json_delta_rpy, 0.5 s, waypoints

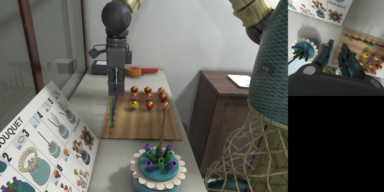R 742 -24 1028, 0 0 -100, -14 -99 0, 26. Base. Camera 778 610 1324, -18 -87 -45, -98 17 6

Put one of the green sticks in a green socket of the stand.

{"arm": {"position": {"x": 35.7, "y": -65.9, "z": -58.0}, "rotation": {"roll": -0.5, "pitch": -0.5, "yaw": 0.0}}}
